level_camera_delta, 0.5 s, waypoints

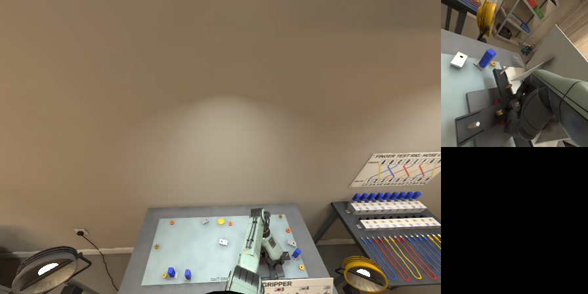R 260 983 334, -11 99 -9, 66 0 -75, 17, tips 22 31 128, 24 80 130, 8 53 91, -13 49 82. Base. Camera 1068, 0 60 80, 100 0 0

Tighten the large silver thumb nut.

R500500500500500500491t484506500i515493500m500500500r500500499 B500500500
